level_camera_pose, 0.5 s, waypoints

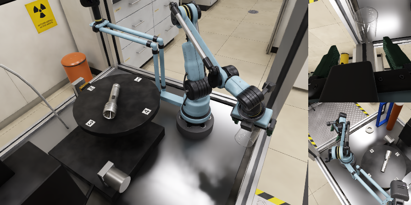R 288 543 441, 36 88 31, -78 10 62, 94. Camera 694, -5 68 73, 100 8 0
R572636360536588531422510562094

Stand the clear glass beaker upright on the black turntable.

R574642367538587531423512562094
